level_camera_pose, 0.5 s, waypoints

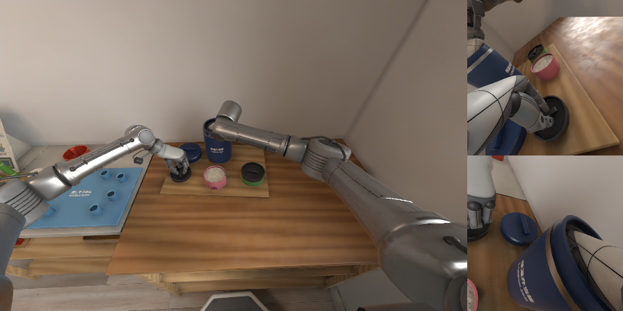R -76 543 610, 10 99 -1, -64 7 77, 2, tips 16 38 134, 17 64 135, 7 49 68, -11 46 60. L -238 594 486, -1 100 0, -99 -1 -14, 4, tips 16 -35 135, 17 -63 136, 7 -47 80, -11 -44 72. Base. Camera 632, 0 71 70, 100 0 0
R481636402510599499436507577002t500500500i500500500m500500500r500500500 L440648372499600500401499486004t500500500i500500500m500500500r500500500 B500500500

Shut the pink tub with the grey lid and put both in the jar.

R481618403508600499436506577008t499496500i499504500m500499507r500497508 L441649371500600500401500486000t503469487i505530487m500500497r500500497
